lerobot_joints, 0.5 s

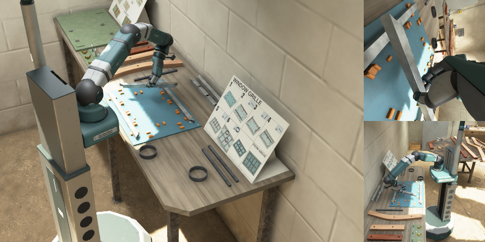R joints -24 63 62 103 133, 495 207 83, -47 28 -84, -51 -86 0, 15, tips 17 31 124, 20 61 126, 4 61 125. Torso joints 688. Base. Camera -678 -1559 1431, 49 63 -60, 79 -62 0
{"j1.pos": -23.7, "j2.pos": 62.5, "j3.pos": 62.0, "j4.pos": 103.4, "j5.pos": 133.0, "grip.pos": 15, "thumb_x.pos": 17.2, "thumb_y.pos": 31.1, "thumb_z.pos": 123.7, "index_x.pos": 20.5, "index_y.pos": 61.0, "index_z.pos": 125.5, "middle_x.pos": 4.4, "middle_y.pos": 60.6, "middle_z.pos": 124.8, "t1.pos": 687.8, "forward.pos": 0.0, "left.pos": 0.0, "turn_left.pos": 0.0}

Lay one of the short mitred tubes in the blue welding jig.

{"j1.pos": -23.7, "j2.pos": 62.3, "j3.pos": 62.4, "j4.pos": 103.1, "j5.pos": 133.0, "grip.pos": 0, "thumb_x.pos": 18.2, "thumb_y.pos": 46.0, "thumb_z.pos": 118.8, "index_x.pos": 20.1, "index_y.pos": 49.1, "index_z.pos": 121.5, "middle_x.pos": 4.6, "middle_y.pos": 55.9, "middle_z.pos": 122.8, "t1.pos": 687.9, "forward.pos": 74.6, "left.pos": 1.9, "turn_left.pos": 3.1}
